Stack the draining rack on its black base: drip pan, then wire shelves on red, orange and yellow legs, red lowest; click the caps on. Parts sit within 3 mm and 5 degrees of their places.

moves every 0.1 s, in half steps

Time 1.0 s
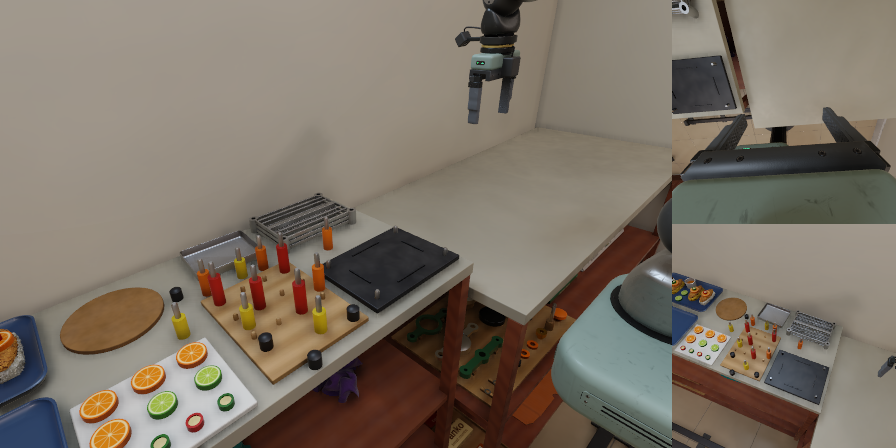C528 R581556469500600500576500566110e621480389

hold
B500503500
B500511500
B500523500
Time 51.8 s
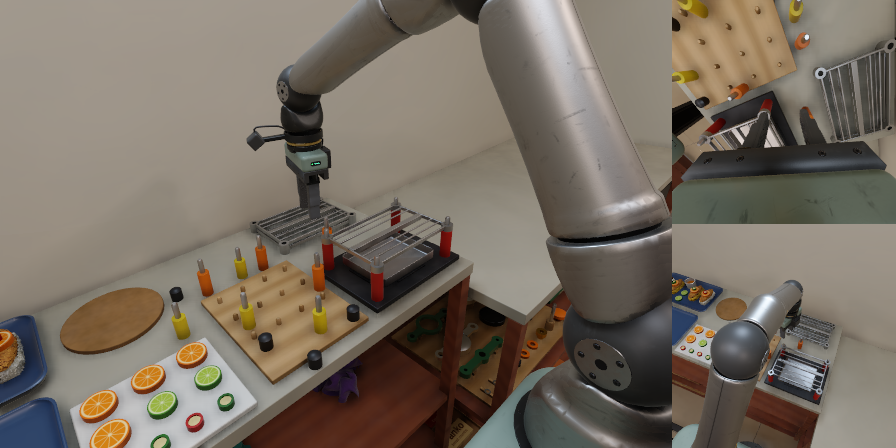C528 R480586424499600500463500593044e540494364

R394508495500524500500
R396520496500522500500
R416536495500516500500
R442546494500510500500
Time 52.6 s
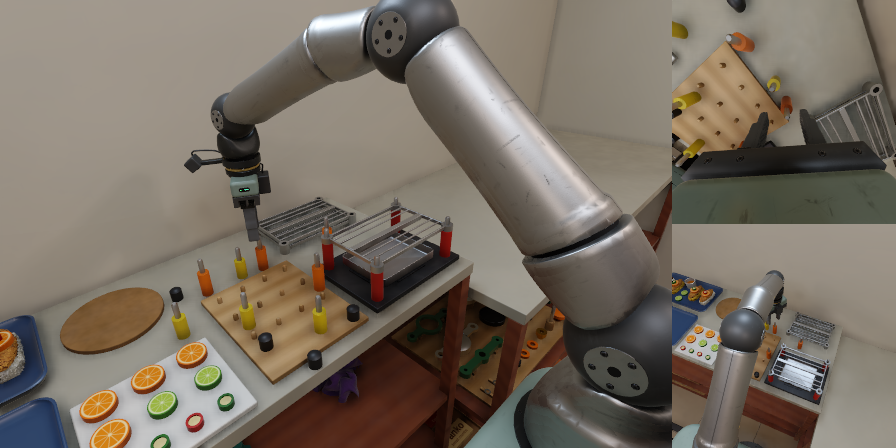C528 R455596423500600500480500598044e522507370

hold
hold
hold
R505508506
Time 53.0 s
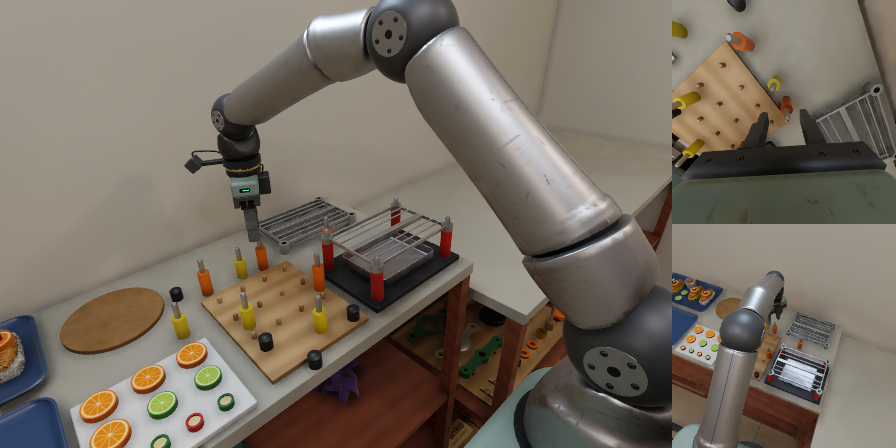C528 R455596423500600500480500598044e522507370

R510520511
R508544507
R503560501
R500554500
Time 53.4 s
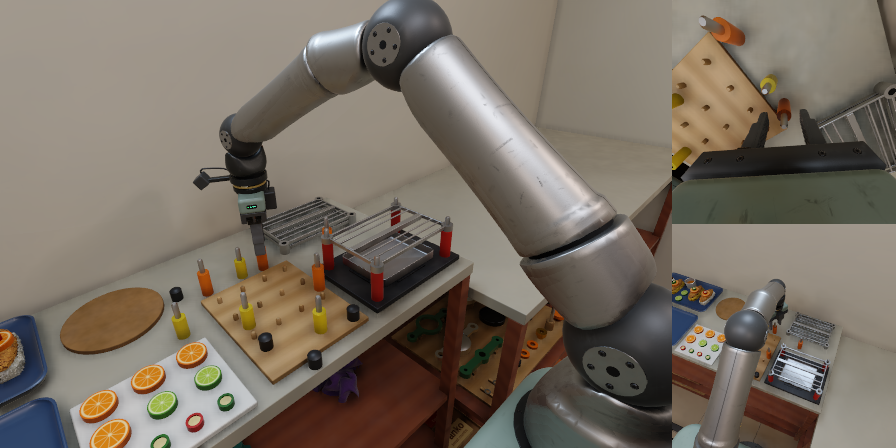C528 R456607424500600499480500598044e521510373

R500538500
R500522500
R498510501
R500504500
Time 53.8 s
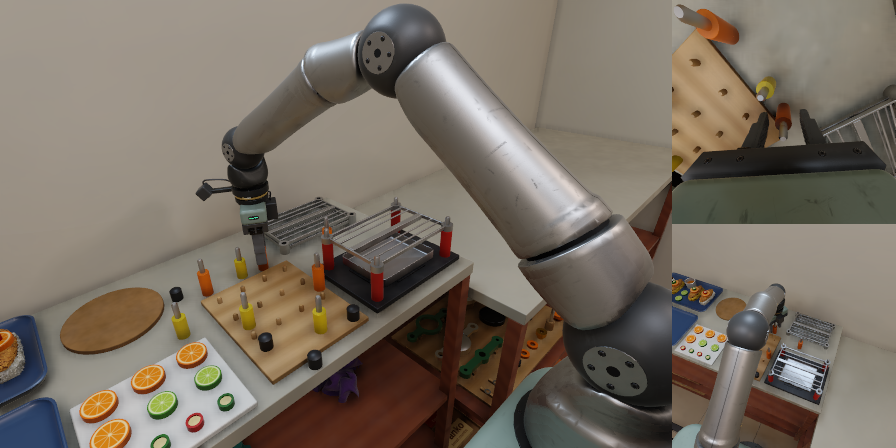C528 R456611424500600500480500598044e519512374

hold
hold
R500500500500500500460
R500500500500500500460
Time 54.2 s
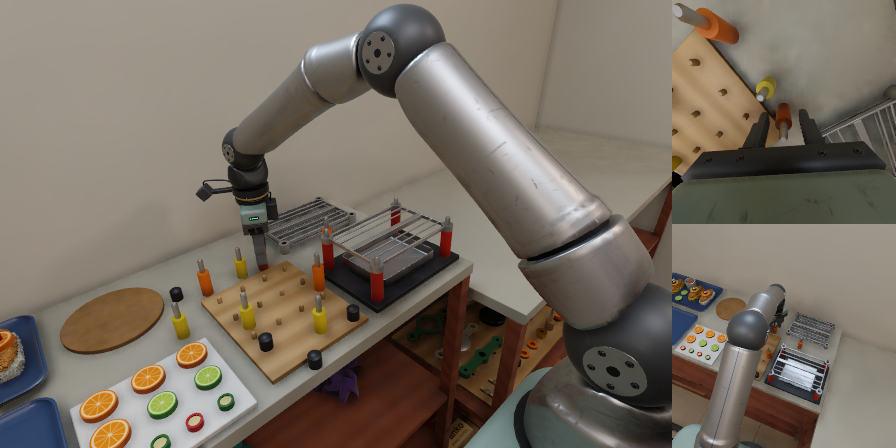C528 R456611424500600500480500598027e519512374

R500500500500500500460
R500500500500500500490
R500498500500500500490
R500488500500500500490
R502474499
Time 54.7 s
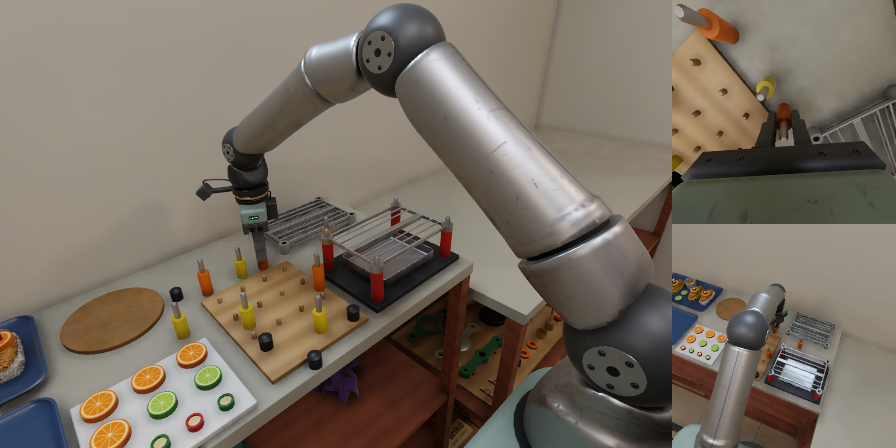C528 R456610424500600500480500598020e520511374

R512458497e509478482
R524446495
R544436490
R564430490
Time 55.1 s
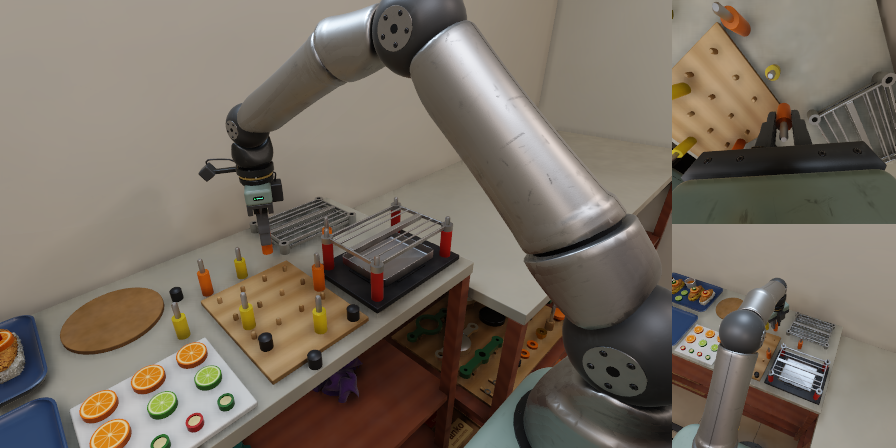C528 R462599423500600500480500598020e525504369

R575430485
R576434484
R578436483
R576440484
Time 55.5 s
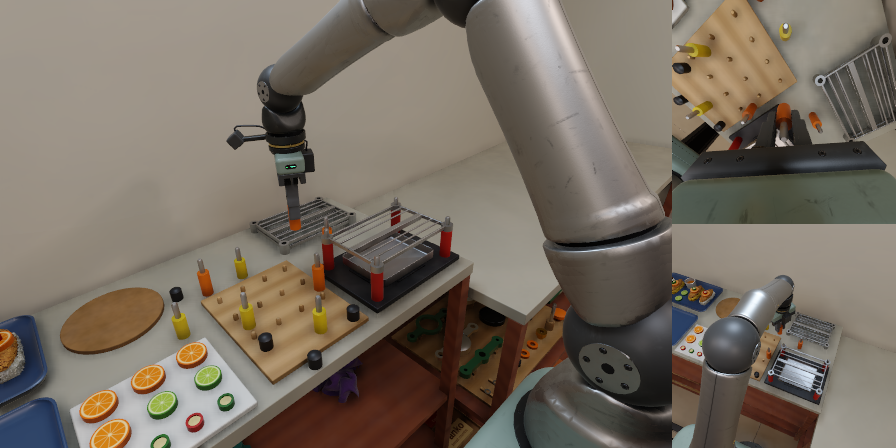C528 R478584420499600500480500598020e538492360

R568450485
R557466489
R534484493
R516496497
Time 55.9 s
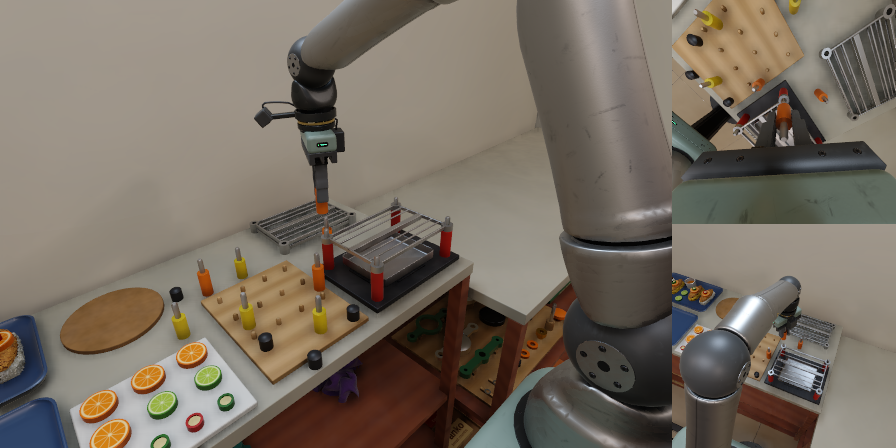C528 R491576417499600500480500598020e547487353

R504502500
hold
hold
hold
hold
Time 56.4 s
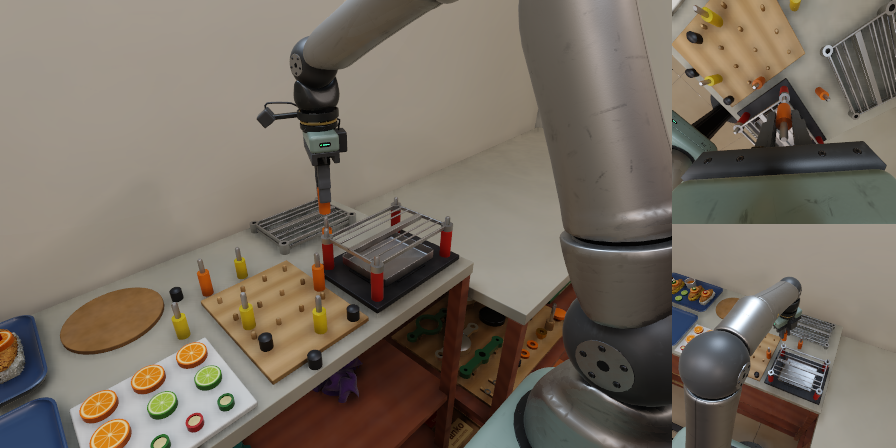C528 R491576417500600500480500598020e547487353

R500516500
R501532502
R499540503
R500542500
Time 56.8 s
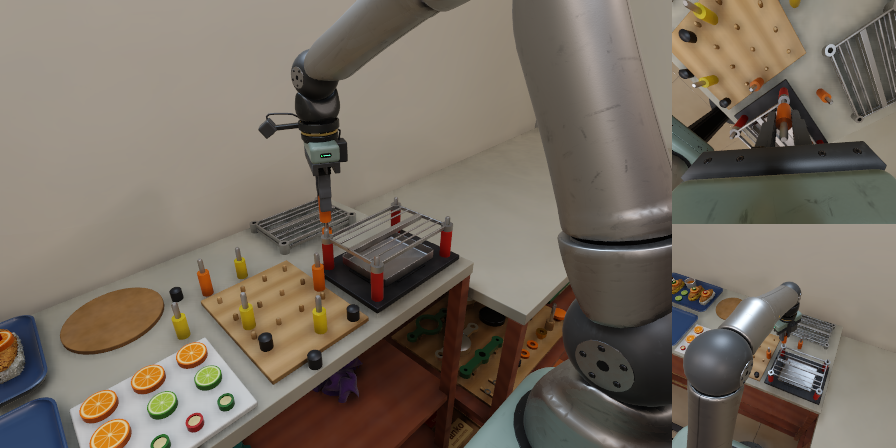C528 R491582417500600500480500598020e546487354

R500536500
R500528500
R500524500
R500524500
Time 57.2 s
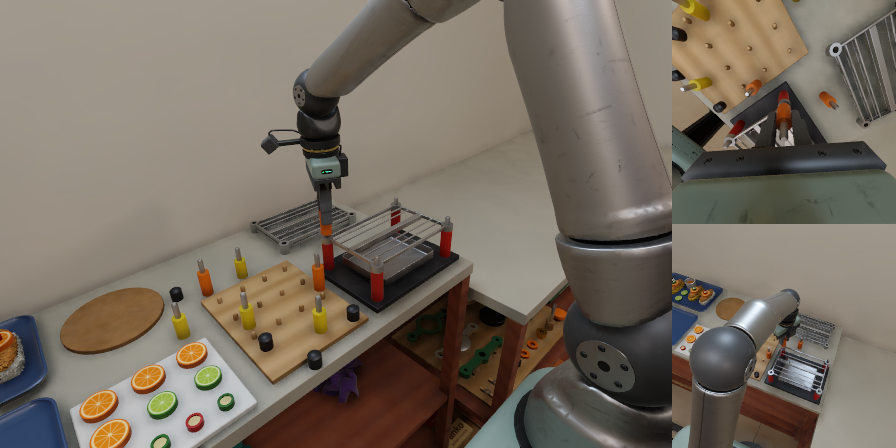C528 R491588417499600500480500598020e545489356

R500522500
hold
R501506502
R501502502
R501500502
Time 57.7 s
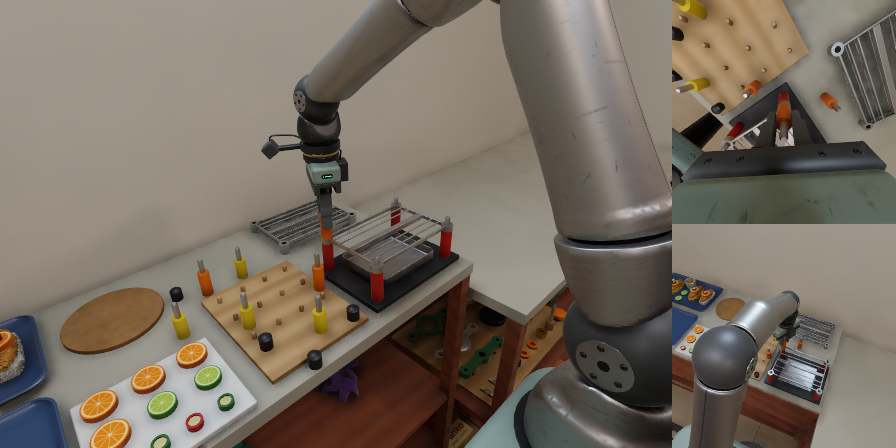C528 R491589417500600500480500598020e544489357

hold
hold
R500500500500500500524
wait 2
R500500500
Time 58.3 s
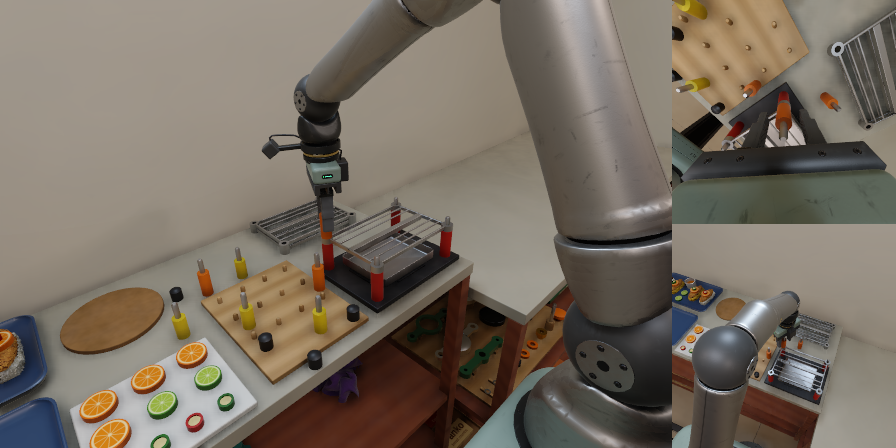C528 R491590417500600500480500598044e544489357

R500492500
R500480500
R485474496
R461478492
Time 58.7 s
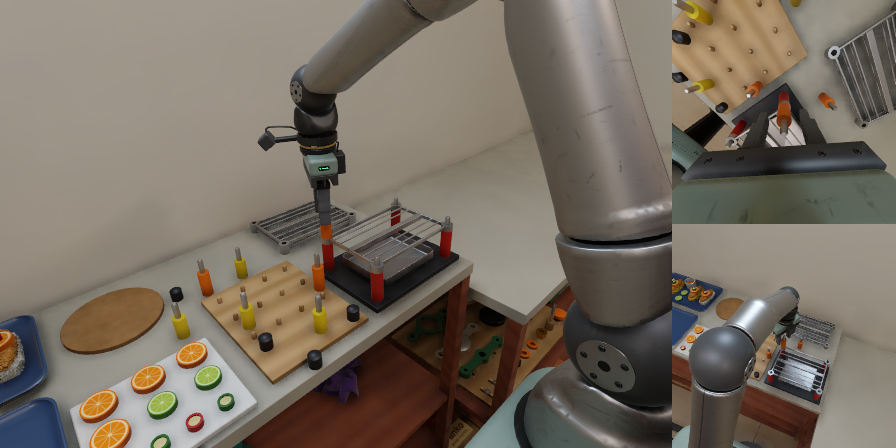C528 R489585417499600500480500598044e545488356

R433490485
R411502480
R399510479
R397516478
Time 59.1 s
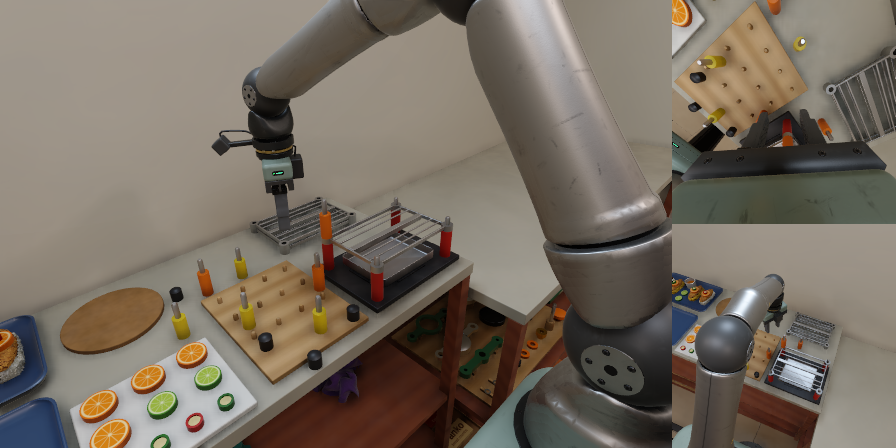C528 R469586412500600500480500598044e536493359

R399518477
R399520477
R399522479
R401524478
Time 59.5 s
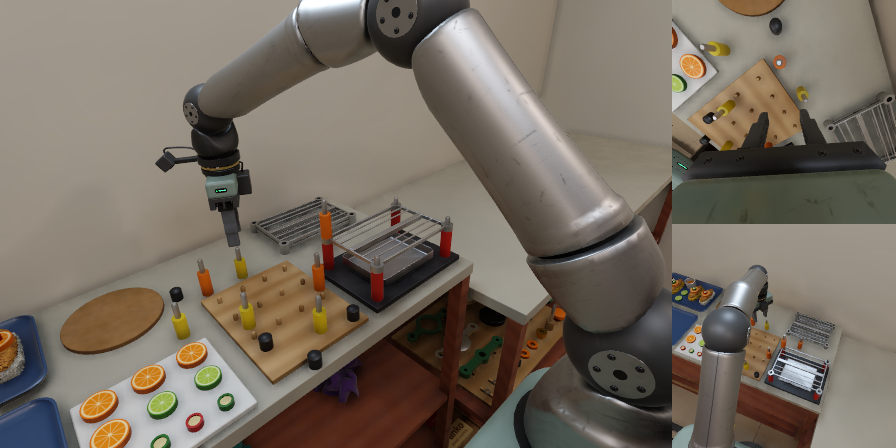C528 R447590407500600500480500598044e522502362

R408526479
R423526483
R448522489
R473514495
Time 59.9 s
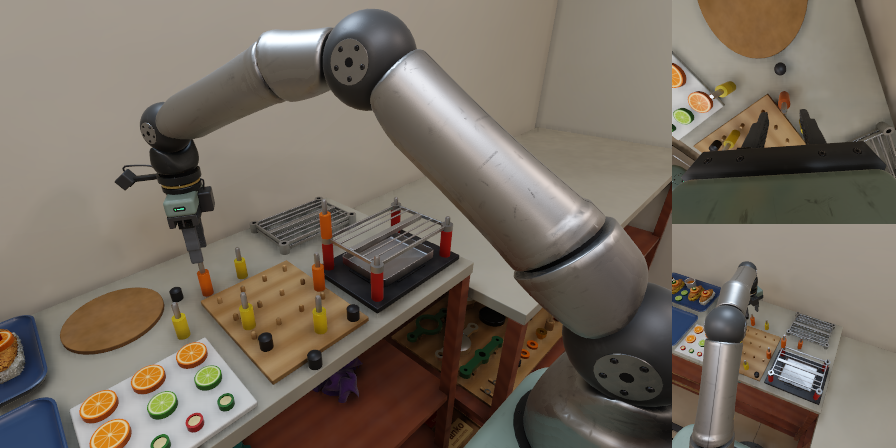C528 R432596404500600500480500598044e510512363

R490508498
hold
hold
hold
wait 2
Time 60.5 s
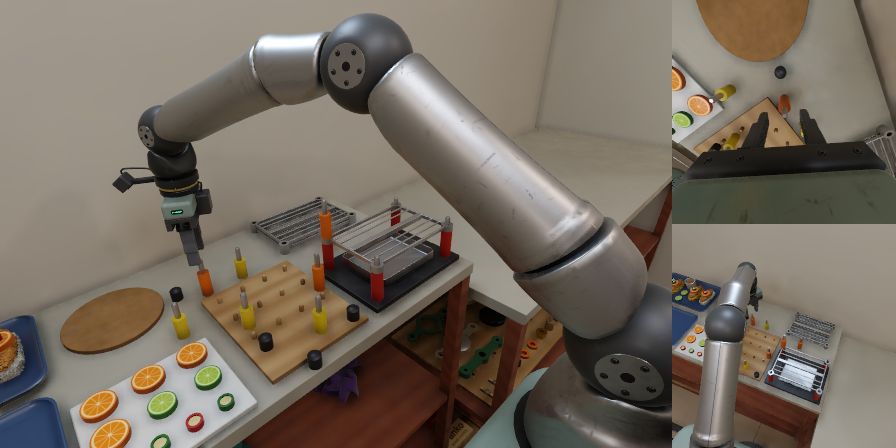C528 R431596404500600500480500598044e509513364

R501512502
R503528501
R503548501
R501556502
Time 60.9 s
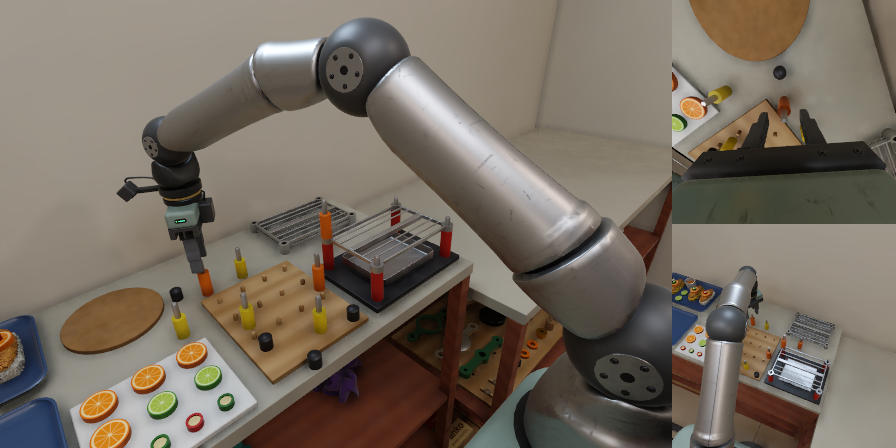C528 R432602404500600500480500598044e508515364

R501552502
R501534502
R502518499
R500510500
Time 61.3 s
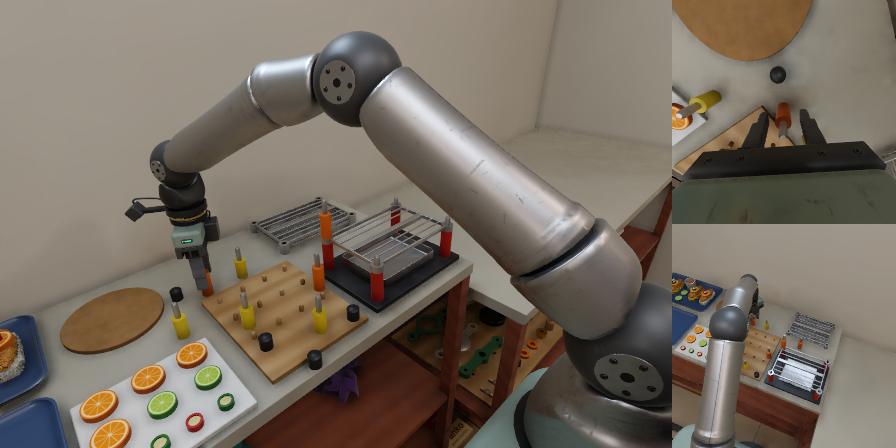C528 R432610404500600500480500598044e506517366

R500504500
hold
hold
R500500500502500499460
